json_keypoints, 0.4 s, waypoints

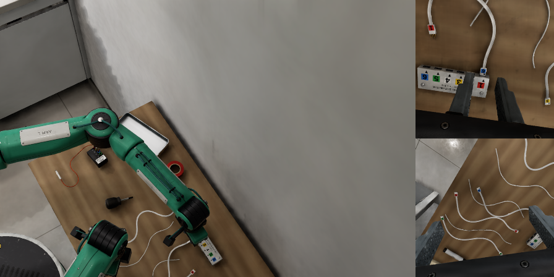R 574 71 1130, 0 0 -100, 0 100 0, 110. L 747 245 936, 0 0 -100, -70 71 0, 28. Camera 785 -227 2487, -3 47 -88, 98 20 7
{"right": {"points": [574.1, 70.9, 1250.1, 573.9, 5.7, 1130.3, 573.9, 135.7, 1130.0]}, "left": {"points": [747.1, 245.4, 1055.9, 730.2, 262.1, 935.9, 763.7, 228.1, 935.9]}}

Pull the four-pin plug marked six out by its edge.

{"right": {"points": [573.8, 70.5, 1250.2, 573.7, 5.4, 1130.3, 573.7, 135.4, 1130.2]}, "left": {"points": [749.7, 248.9, 996.4, 733.0, 265.6, 876.4, 766.6, 231.6, 876.5]}}
